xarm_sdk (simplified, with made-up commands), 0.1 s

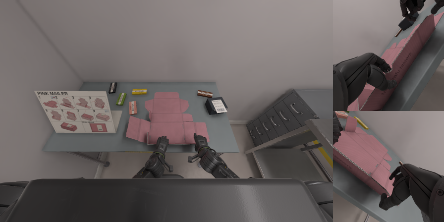R 339 -173 73, 21 0 -98, 98 1 21, 28, tips 13 12 94, 13 67 96, 5 37 62, -8 34 55, -18 33 49. L 337 10 56, 37 1 -93, -88 32 -35, 23, tips 13 -20 105, 17 -55 106, 4 -56 105, -10 -57 102, -24 -60 92. Base. Head 0 56. Camera 122 -1 735, 56 0 -83, 0 -100 0
right.set_servo_cartesian([338.5, -172.7, 72.7, 168.1, 0.0, 90.3])
right.set_gripper_position(291)
right.move_thumb(13.0, 11.9, 94.1)
right.move_index(13.1, 67.5, 95.9)
right.move_middle(5.1, 36.8, 61.7)
right.move_ring(-8.5, 33.9, 54.6)
right.move_little(-18.2, 33.0, 49.4)
left.set_servo_cartesian([337.2, 9.7, 55.7, -159.2, 7.3, -107.4])
left.set_gripper_position(245)
left.move_thumb(12.9, -20.1, 104.5)
left.move_index(17.3, -55.5, 105.6)
left.move_middle(3.6, -56.3, 105.5)
left.move_ring(-10.1, -56.6, 102.3)
left.move_little(-23.5, -59.6, 91.9)
base.move(0.0, 0.0, 0.0)
head.move(0.0, 55.9)

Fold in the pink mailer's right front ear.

right.set_servo_cartesian([341.8, -173.4, 62.3, 168.1, 0.0, 90.3])
right.set_gripper_position(217)
right.move_thumb(13.1, 19.0, 90.9)
right.move_index(14.0, 60.6, 92.7)
right.move_middle(5.1, 36.7, 59.9)
right.move_ring(-8.4, 33.8, 53.3)
right.move_little(-18.1, 32.9, 48.1)
left.set_servo_cartesian([339.4, 9.5, 48.5, -158.9, 7.1, -107.4])
left.set_gripper_position(155)
left.move_thumb(12.9, -24.0, 104.5)
left.move_index(17.3, -49.4, 105.6)
left.move_middle(3.6, -51.3, 105.5)
left.move_ring(-10.1, -51.6, 102.3)
left.move_little(-23.5, -54.6, 91.9)
base.move(-0.1, -0.1, 0.0)
